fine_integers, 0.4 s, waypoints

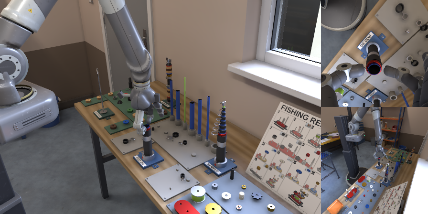R 463 -158 155, 4 1 -100, 94 35 4, 37, tips 0 -32 158, 30 106 171, 0 28 160, -30 106 171. Base. Camera -266 -850 763, 68 57 -46, 63 -78 -4
46265,-15802,15471,17718,25615,387,3667,0,-3156,15788,3034,10634,17080,0,2841,16022,-3034,10595,17066,0,0,0

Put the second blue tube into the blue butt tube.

46498,-15854,17259,17830,25538,388,2788,0,-2548,15684,3034,12298,15870,0,2392,15825,-3034,12150,16012,2,0,-4
